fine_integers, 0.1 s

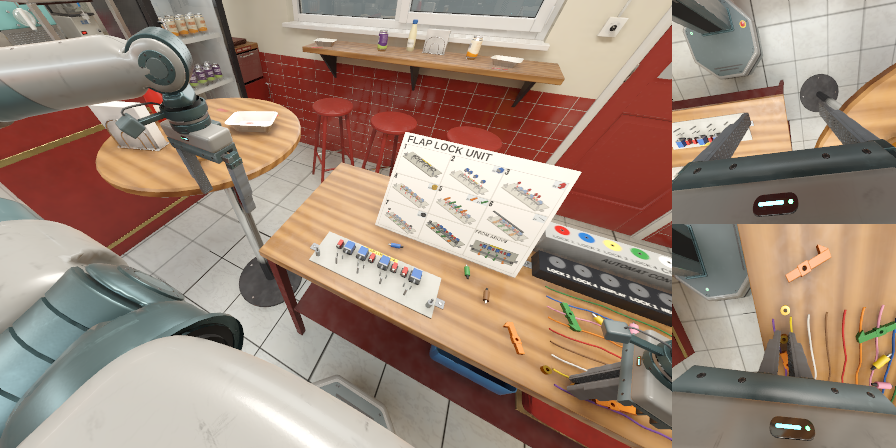R 407 -365 18, 0 0 -100, 96 -27 0, 14. L 348 449 231, 0 0 -100, 0 100 0, 128. Base. Camera 123 38 573, 59 32 -74, 48 -88 0
40699,-36509,1828,-25009,-18968,-1,1386,34840,44856,23051,15,-31398,11,12800,0,0,0

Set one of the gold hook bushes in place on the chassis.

40846,-34299,5660,-25454,-18360,2,0,34818,44861,23060,15,-31403,32,12800,0,2,2
